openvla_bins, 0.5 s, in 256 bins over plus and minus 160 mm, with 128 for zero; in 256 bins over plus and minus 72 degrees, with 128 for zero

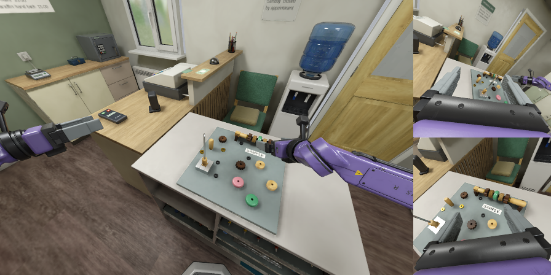R 252 21 543, -12 -12 98, 99 -10 11, 94. L -326 -42 400, 67 -42 61, 72 18 -67, 94. Base. Camera 607, 0 -73 -68

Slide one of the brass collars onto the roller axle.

66 134 202 128 135 134 146 128 128 128 128 128 128 255 128 128 128
